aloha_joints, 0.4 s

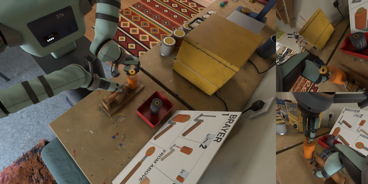R joints 96 51 -87 118 -131 45 -98, 436 41 100, -27 46 -84, 92 38 -9, 39, tips 13 13 105, 18 65 105, 4 66 105. L joints 145 30 -134 108 139 -84 173, 458 128 136, 0 0 -100, -28 -96 0, 21, tips 13 -22 105, 18 -56 105, 3 -55 105. Torso joints 221. Base. Camera 735 -134 644, -32 36 -88, 70 71 4
[2.527, 0.520, -2.333, 1.880, 2.432, -1.458, 3.021, 0.25, 0.013, -0.022, 0.105, 0.018, -0.056, 0.105, 0.003, -0.055, 0.105, 1.672, 0.888, -1.514, 2.063, -2.287, 0.793, -1.714, 0.49, 0.013, 0.013, 0.105, 0.018, 0.065, 0.105, 0.004, 0.066, 0.105, 0.221, 0.000, 0.000, 0.000]

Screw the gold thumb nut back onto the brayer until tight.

[2.523, 0.519, -2.334, 1.877, 2.428, -1.456, 3.020, 0.06, 0.013, -0.032, 0.102, 0.018, -0.051, 0.104, 0.003, -0.050, 0.104, 1.672, 0.887, -1.514, 2.063, -2.288, 0.793, -1.713, 0.48, 0.013, 0.013, 0.105, 0.018, 0.065, 0.105, 0.004, 0.066, 0.105, 0.221, 0.000, 0.000, 0.000]
